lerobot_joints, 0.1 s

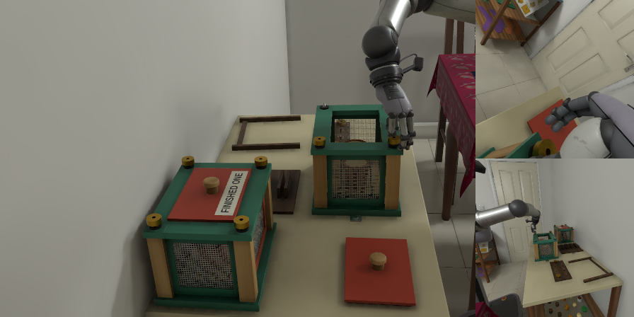R joints 107 31 73 97 -54 -50 -39, 461 57 177, 0 0 -100, -2 100 0, 39, tips 11 10 105, 20 61 105, 6 62 106, -8 34 55. Torso joints 737. Base. Camera 826 1042 661, -3 -90 -44, -99 8 -9
{"j1.pos": 106.9, "j2.pos": 31.0, "j3.pos": 72.9, "j4.pos": 96.6, "j5.pos": -54.0, "j6.pos": -49.7, "j7.pos": -38.9, "grip.pos": 49, "thumb_x.pos": 11.4, "thumb_y.pos": 9.8, "thumb_z.pos": 105.0, "index_x.pos": 19.7, "index_y.pos": 61.1, "index_z.pos": 105.0, "middle_x.pos": 5.8, "middle_y.pos": 62.1, "middle_z.pos": 105.6, "ring_x.pos": -8.2, "ring_y.pos": 33.9, "ring_z.pos": 55.0, "t1.pos": 737.4, "forward.pos": 0.0, "left.pos": 0.0, "turn_left.pos": 0.0}

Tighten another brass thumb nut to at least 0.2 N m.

{"j1.pos": 107.1, "j2.pos": 28.8, "j3.pos": 72.9, "j4.pos": 96.3, "j5.pos": -54.1, "j6.pos": -48.7, "j7.pos": -37.7, "grip.pos": 32, "thumb_x.pos": 12.7, "thumb_y.pos": 17.6, "thumb_z.pos": 104.4, "index_x.pos": 19.7, "index_y.pos": 60.6, "index_z.pos": 105.0, "middle_x.pos": 5.8, "middle_y.pos": 62.4, "middle_z.pos": 105.5, "ring_x.pos": -8.2, "ring_y.pos": 33.9, "ring_z.pos": 54.7, "t1.pos": 737.3, "forward.pos": 0.0, "left.pos": 0.0, "turn_left.pos": 0.0}
